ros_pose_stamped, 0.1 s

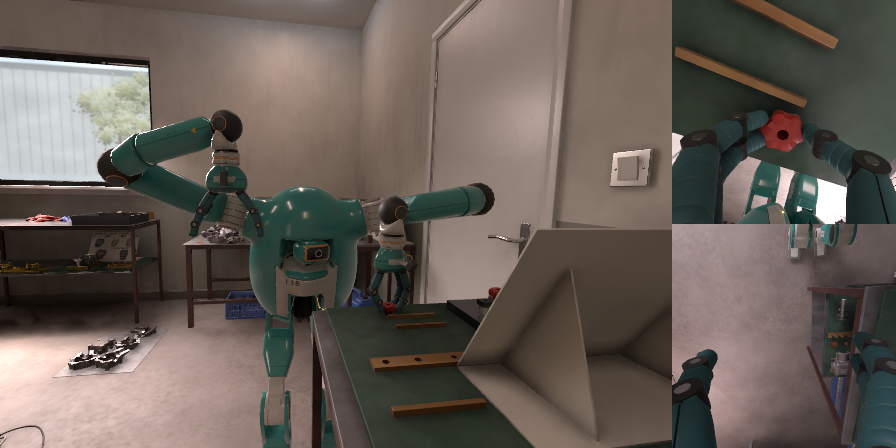R 369 -199 1083, 0 0 -100, 0 100 0, 126, tips 0 -75 146, 12 74 147, -12 74 147. L 389 188 897, -2 -1 -100, 35 -94 1, 31, tips 0 25 145, 12 -23 147, -12 -24 146. Base. Camera 1124 -63 1178, -98 15 -10, 15 99 2
right_pose: {position: {x: 0.3693, y: -0.1991, z: 1.0834}, orientation: {x: 0.000, y: -1.000, z: 0.000, w: 0.000}}
right_gripper: {position: 0.1261}
right_thumb: {thumb_x: 0.0000, thumb_y: -0.0749, thumb_z: 0.1456}
right_index: {index_x: 0.0115, index_y: 0.0736, index_z: 0.1467}
right_middle: {middle_x: -0.0115, middle_y: 0.0736, middle_z: 0.1467}
left_pose: {position: {x: 0.3892, y: 0.1884, z: 0.8971}, orientation: {x: 0.984, y: 0.175, z: -0.009, w: 0.005}}
left_gripper: {position: 0.0315}
left_thumb: {thumb_x: 0.0000, thumb_y: 0.0249, thumb_z: 0.1451}
left_index: {index_x: 0.0115, index_y: -0.0231, index_z: 0.1466}
left_middle: {middle_x: -0.0115, middle_y: -0.0243, middle_z: 0.1463}
base: {forward: 0.0000, left: 0.0000, turn_left: 0.000}

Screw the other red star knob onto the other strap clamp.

right_pose: {position: {x: 0.3692, y: -0.1990, z: 1.0834}, orientation: {x: 0.000, y: -1.000, z: 0.000, w: 0.000}}
left_pose: {position: {x: 0.3898, y: 0.1904, z: 0.9041}, orientation: {x: 0.983, y: 0.182, z: -0.009, w: 0.005}}
left_gripper: {position: 0.0164}
left_thumb: {thumb_x: 0.0000, thumb_y: 0.0161, thumb_z: 0.1424}
left_index: {index_x: 0.0115, index_y: -0.0151, index_z: 0.1446}
left_middle: {middle_x: -0.0115, middle_y: -0.0177, middle_z: 0.1448}
base: {forward: -0.0001, left: 0.0002, turn_left: 0.000}
